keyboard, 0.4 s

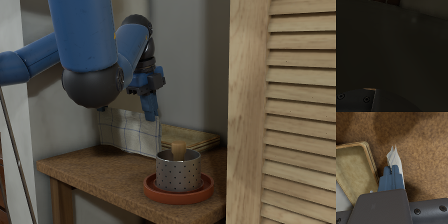R -45 195 967, 14 98 16, -66 21 -72, 2. L -199 195 1109, 15 98 15, 66 -21 72, 2. Base. Camera 330, 0 19 98, 100 1 0

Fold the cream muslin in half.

R> a22 f46 s24 k3 j3 z2 L> a22 f46 s25 k2 j2 z2
